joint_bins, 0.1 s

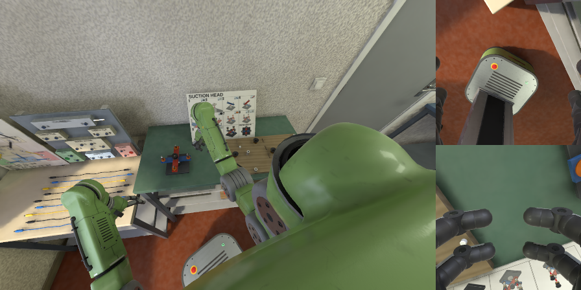R joints 8 -4 59 63 109 161 62, 514 -260 114, 1 0 -100, 79 61 1, 26, tips 18 -21 131, 18 21 131, -18 21 130, -18 -21 130. L joints -1 -31 74 68 123 144 -117, 435 190 70, 0 0 -100, 48 -88 0, 126, tips 18 74 147, 18 -74 147, -18 -74 147, -18 74 147. Torso joints 754. Base. Head -35 52. Camera 95 -44 744, 51 -36 -79, -57 -82 0

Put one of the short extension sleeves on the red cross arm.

137 118 132 134 130 125 118 53 128 128 128 128 128 128 128 128 128 128 128 128 128 128 128 128 128 128 128 255 128 128 128 128 128 128 128 128 128 128 128 128 128 128 128 128 128 128
